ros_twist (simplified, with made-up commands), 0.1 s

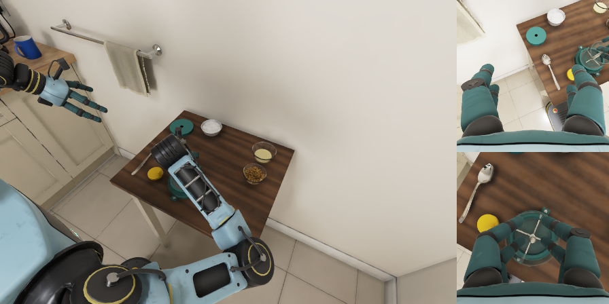R 459 -55 107, 45 27 -85, 52 -86 0, 25, tips 19 -21 131, 19 21 131, -19 21 131, -19 -21 131. L 423 252 260, 63 -23 -74, -38 -92 -3, 112, tips 19 66 131, 19 -66 131, -19 -66 131, -19 66 131. Base. Camera 126 -384 679, 59 29 -75, 47 -88 3

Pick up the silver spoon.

right_twist: {linear: {x: 0.009, y: -0.041, z: 0.097}, angular: {x: -0.01, y: -0.04, z: -0.09}}
right_gripper: {position: 0.025}
right_thumb: {thumb_x: 0.000, thumb_y: 0.000, thumb_z: 0.000}
right_index: {index_x: 0.000, index_y: 0.000, index_z: 0.000}
right_middle: {middle_x: 0.000, middle_y: 0.000, middle_z: 0.000}
right_ring: {ring_x: 0.000, ring_y: 0.000, ring_z: 0.000}
left_twist: {linear: {x: -0.015, y: -0.058, z: -0.101}, angular: {x: 0.14, y: 0.46, z: 0.21}}
left_gripper: {position: 0.093}
left_thumb: {thumb_x: 0.000, thumb_y: -0.036, thumb_z: 0.001}
left_index: {index_x: 0.000, index_y: 0.035, index_z: 0.001}
left_middle: {middle_x: 0.000, middle_y: 0.035, middle_z: 0.001}
left_ring: {ring_x: 0.000, ring_y: -0.035, ring_z: 0.001}
cmd_vel: {linear: {x: 0.000, y: 0.000}, angular: {z: 0.00}}
